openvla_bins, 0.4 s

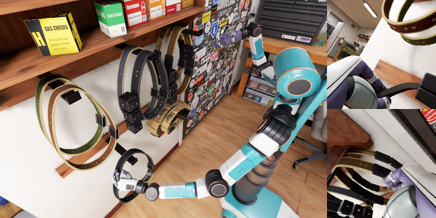R 345 -398 1004, -64 61 -46, -69 -22 69, 93, tips 15 -10 122, 21 103 119, 4 105 123, -13 105 119, -28 101 98. L -248 336 921, -61 -39 69, 77 -7 64, 6, tips 14 -35 122, 18 -54 121, 5 -56 122, -12 -56 119, -28 -52 107. Camera 1702, -4 -74 -67

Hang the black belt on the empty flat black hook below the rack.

128 128 128 128 128 128 255 128 128 128 128 128 128 128 128 128 128 128 128 128 128 128 128 128 128 128 128 128 66 128 132 128 130 119 130 127 122 129 128 122 129 128 118 128
